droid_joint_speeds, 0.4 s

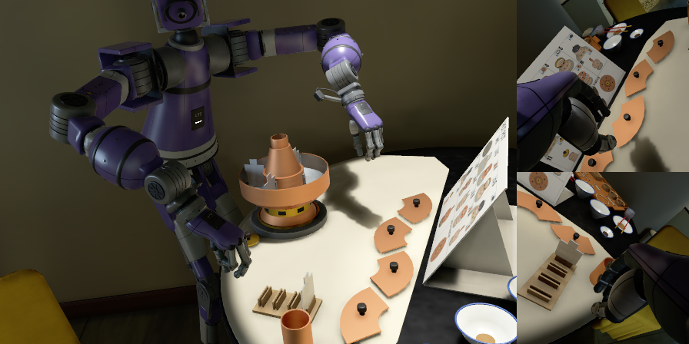R joints 109 60 -112 77 98 -30 -4, 586 -352 158, -1 1 -100, 95 32 0, 14, tips 15 33 124, 24 61 125, 6 61 125, -10 40 66. L joints 112 50 -105 103 59 -48 50, 560 162 216, 0 0 -100, -96 29 0, 29, tips 15 -25 124, 24 -69 125, 6 -69 125, -10 -40 66. Torso joints 473. Base. Camera 1247 -812 712, -70 60 -40, 69 71 -14

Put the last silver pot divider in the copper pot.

[-0.08, -0.07, 0.08, -0.20, 0.15, -0.02, -0.18, 0.86, 0.000, 0.000, 0.000, 0.000, 0.000, 0.000, 0.000, 0.000, 0.000, 0.000, 0.000, 0.000, 0.00, 0.00, 0.00, 0.00, 0.00, 0.00, 0.00, 0.70, 0.000, 0.000, 0.000, 0.000, 0.000, 0.000, 0.000, 0.000, 0.000, 0.000, 0.000, 0.000, 0.000, 0.000, 0.000, 0.000]
